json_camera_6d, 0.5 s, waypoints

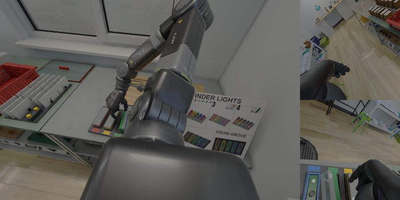R -151 67 606, 4 66 75, -68 57 -46, 30, tips 15 15 124, 15 77 125, 7 43 74, -10 40 66, -21 39 60. L -525 143 -55, -4 68 73, 99 14 -7, 96, tips 15 12 123, 21 -106 124, 4 -106 125, -13 -107 122, -28 -104 102. Base. Head -81 47. Camera 602, 4 -68 -74
{"right": {"position": [-0.151, 0.067, 0.606], "rotation": [0.728, 0.497, -0.473, -0.684, 0.566, -0.459], "gripper": 0.030, "thumb": [0.015, 0.015, 0.124], "index": [0.015, 0.077, 0.125], "middle": [0.007, 0.043, 0.074], "ring": [-0.010, 0.040, 0.066], "little": [-0.021, 0.039, 0.060]}, "left": {"position": [-0.525, 0.143, -0.055], "rotation": [0.151, -0.722, 0.675, 0.988, 0.138, -0.074], "gripper": 0.096, "thumb": [0.015, 0.012, 0.123], "index": [0.021, -0.106, 0.124], "middle": [0.004, -0.106, 0.125], "ring": [-0.013, -0.107, 0.122], "little": [-0.028, -0.104, 0.102]}, "base": [0.000, 0.000, 0.000], "head": [-1.420, 0.819]}

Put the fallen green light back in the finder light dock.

{"right": {"position": [-0.141, 0.072, 0.603], "rotation": [0.111, 0.694, -0.711, -0.991, 0.132, -0.026], "gripper": 0.030, "thumb": [0.015, 0.016, 0.125], "index": [0.015, 0.078, 0.125], "middle": [0.007, 0.043, 0.074], "ring": [-0.010, 0.040, 0.066], "little": [-0.021, 0.039, 0.059]}, "left": {"position": [-0.524, 0.143, -0.055], "rotation": [0.151, -0.722, 0.675, 0.988, 0.138, -0.074], "gripper": 0.096, "thumb": [0.015, 0.012, 0.123], "index": [0.021, -0.106, 0.124], "middle": [0.004, -0.106, 0.125], "ring": [-0.013, -0.107, 0.122], "little": [-0.028, -0.104, 0.102]}, "base": [0.000, 0.000, 0.000], "head": [-1.419, 0.819]}
